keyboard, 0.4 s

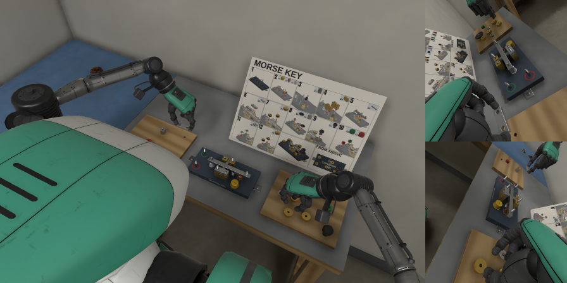R 230 772 417, 0 100 0, -77 0 64, 10, tips 16 29 124, 15 65 125, 6 43 74, -10 40 66, -21 39 59. L -94 751 704, 0 100 0, -90 0 43, 24, tips 15 -20 124, 15 -74 125, 6 -45 63, -11 -43 56, -22 -42 50. Base. Camera 849, 0 77 64, 100 -1 0

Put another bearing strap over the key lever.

L> d51 r2 s40 e1 x15
